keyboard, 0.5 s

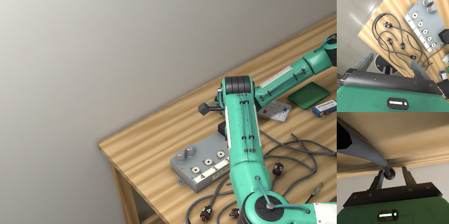R 86 1246 1459, -47 52 71, -83 0 -55, 54. L 102 968 937, 0 100 0, 30 0 95, 110. Camera 1262, -7 66 75, 100 10 0

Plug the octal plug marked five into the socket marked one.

R> d23 r38 s22 k2 e2
